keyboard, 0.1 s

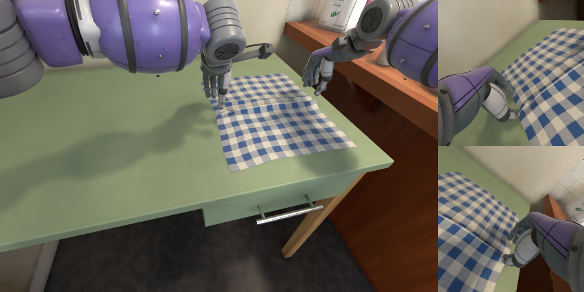R 274 292 525, 0 100 2, -23 -1 97, 35, tips 15 22 124, 21 72 126, 4 72 125, -13 73 122. L 1 292 461, 0 100 2, 16 2 -99, 36, tips 15 -21 124, 21 -72 125, 4 -73 125, -13 -73 121. Base. Head 6 46. Camera 1147, 0 72 70, 100 0 0

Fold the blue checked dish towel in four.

R> d1 f1 z9 thumb 0 -5 0 index 0 4 0 middle 0 4 0 ring 0 4 0 L> f1 z8 thumb -1 5 0 index 0 -4 0 middle 0 -4 0 ring 1 -5 0
